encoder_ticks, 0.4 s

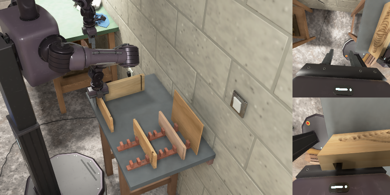R joints 76 12 -124 101 -56 -21 -80, 305 -32 27, 0 0 -100, 98 -22 0, 40. L joints 117 49 -129 114 -67 9 -41, 435 235 240, 0 0 -100, -22 -98 0, 50. Torso joints 847. Base. Camera -290 -1264 1286, 45 59 -67, 80 -60 0
2908,2184,639,3201,1408,1811,1139,40,3379,2605,585,3348,1286,2146,1578,50,847,0,0,2048

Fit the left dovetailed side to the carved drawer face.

2947,2199,669,3260,1361,1826,1181,40,3379,2605,585,3348,1286,2146,1579,50,847,0,0,2048
